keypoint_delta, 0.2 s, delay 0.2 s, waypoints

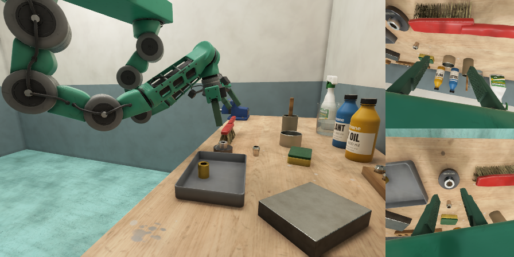R 94 168 731, 20 98 -3, 11 0 99, 46. L 182 125 915, 51 77 -38, 59 0 81, 88. Base. Camera 278, -1 24 97, 100 3 0

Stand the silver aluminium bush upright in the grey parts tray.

R500518499500501502501500502 L500518500 B500500500
